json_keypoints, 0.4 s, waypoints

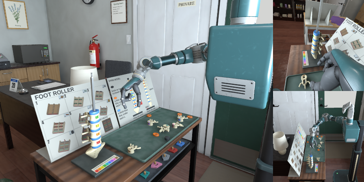R 476 25 214, -38 23 -90, 51 86 1, 33, tips 15 14 124, 15 79 126, 7 44 74, -10 40 66, -21 39 60. Base. Camera -90 682 522, 61 -75 -27, -78 -63 -1
{"arm": {"points": [520.8, -2.1, 321.5, 462.5, 2.3, 213.5, 489.1, 47.7, 213.8], "thumb": [15.2, 13.8, 124.5], "index": [15.3, 79.1, 125.7], "middle": [6.5, 43.8, 74.0], "ring": [-9.5, 40.1, 65.9], "little": [-21.3, 39.2, 59.7]}, "base": [0.0, 0.0, 0.000]}

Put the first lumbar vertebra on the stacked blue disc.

{"arm": {"points": [517.4, -43.2, 285.6, 466.3, -71.5, 177.6, 463.0, -19.4, 178.1], "thumb": [15.6, 13.7, 124.5], "index": [15.3, 79.2, 125.8], "middle": [6.6, 43.5, 73.7], "ring": [-9.6, 40.2, 65.7], "little": [-21.2, 39.4, 59.5]}, "base": [0.0, 0.1, 0.000]}
